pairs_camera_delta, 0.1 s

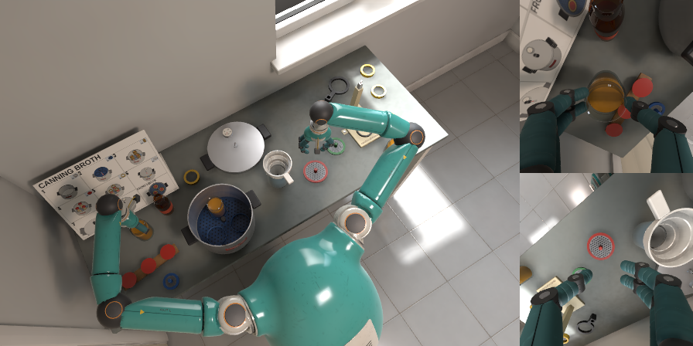R 197 -89 1349, 5 40 92, -100 -1 6, 39, tips 0 -29 146, 12 28 146, -12 28 147. L -435 190 1336, 6 39 92, 87 43 -24, 49, tips 0 33 145, 12 -33 146, -12 -34 146. Base. Camera 1424, -5 -40 -92

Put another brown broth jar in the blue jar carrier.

R: position x=+0 y=+0 z=+0 grip=+1 thumb thumb_x=+0 thumb_y=-1 thumb_z=+0 index index_x=+0 index_y=+0 index_z=+0 middle middle_x=+0 middle_y=+0 middle_z=+0 | L: position x=+22 y=-23 z=-55 rotation rx=-0.1 ry=+0.0 rz=+0.1 grip=-14 thumb thumb_x=+0 thumb_y=-24 thumb_z=-8 index index_x=+0 index_y=+19 index_z=-5 middle middle_x=+0 middle_y=+20 middle_z=-5 | base forward=+0 left=+0 turn_left=+0.0
